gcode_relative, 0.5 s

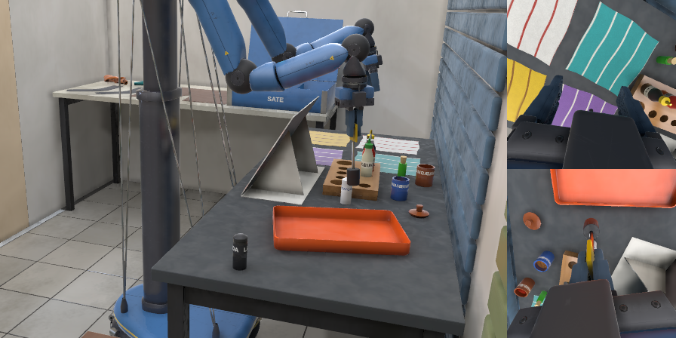R 554 -214 245, 7 3 -100, -90 -43 -7, 10. L 570 448 283, 25 6 -97, 24 -97 0, 79. Base. Camera 650 -1685 568, -24 93 -29, 97 26 4

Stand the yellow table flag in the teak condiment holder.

T1 G91 G1 X34.6 Y85.4 Z3.0 A1.6 B2.9 C-14.2 S7.1
